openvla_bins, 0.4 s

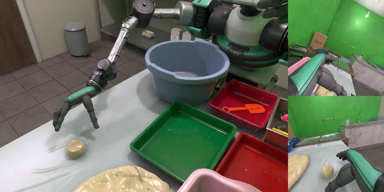R -211 95 685, 7 98 -19, -93 -1 -36, 96, tips 15 -12 123, 21 106 124, 4 106 125, -13 107 122, -28 104 102. L 192 -175 366, -92 20 34, 22 -46 86, 96, tips 15 12 123, 21 -106 124, 4 -106 125, -13 -107 122, -28 -104 102. Camera 1304, -1 -79 -61

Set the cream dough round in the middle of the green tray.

128 149 119 128 128 128 217 128 137 129 128 118 129 128 118 128 128 118 128 128 121 131 128 128 128 128 128 128 255 128 128 128 128 128 128 128 128 128 128 128 128 128 128 128
